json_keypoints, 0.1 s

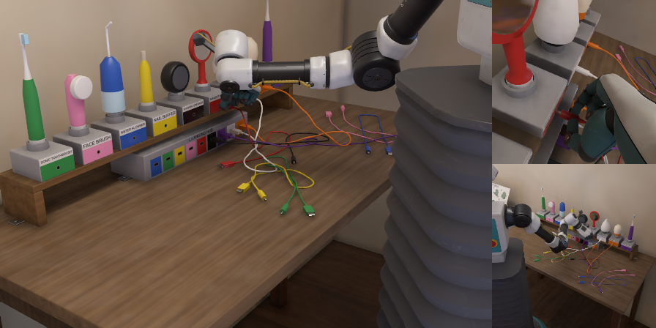R 388 -620 93, 29 -23 -93, -63 -78 0, 0, tips 17 34 106, 19 54 108, 6 45 62, -10 43 55, -22 42 50. Base. Camera 469 827 533, -8 -92 -38, -100 9 -1
{"arm": {"points": [353.2, -592.5, 204.2, 394.0, -612.3, 92.6, 381.2, -628.0, 92.6], "thumb": [17.1, 34.0, 106.5], "index": [19.0, 53.6, 108.4], "middle": [6.4, 44.8, 62.4], "ring": [-9.7, 42.8, 55.5], "little": [-21.9, 42.0, 50.3]}, "base": [0.0, 0.0, 0.000]}

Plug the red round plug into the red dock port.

{"arm": {"points": [354.8, -594.5, 204.5, 395.5, -614.7, 93.0, 382.9, -630.2, 93.0], "thumb": [21.1, 52.0, 95.5], "index": [24.0, 32.6, 92.4], "middle": [6.4, 44.8, 62.5], "ring": [-9.8, 42.8, 55.4], "little": [-21.2, 41.2, 50.8]}, "base": [0.0, -0.1, 0.000]}
